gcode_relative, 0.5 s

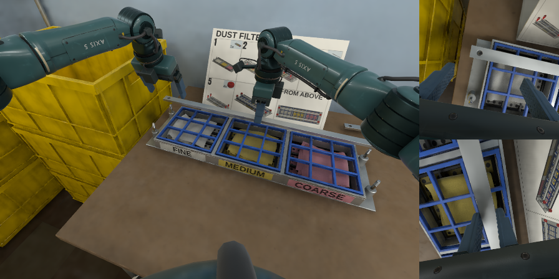R 617 -90 96, -1 0 -100, 96 -26 -1, 22. L 655 194 144, 33 -10 -94, -27 -96 1, 100. Base. Head 6 43. Camera 112 8 462, 73 7 -68, 10 -100 0

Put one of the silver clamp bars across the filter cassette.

T1 G91 G1 X-0.2 Y-1.1 Z-10.6 A0.0 B0.0 C0.0 S8.9
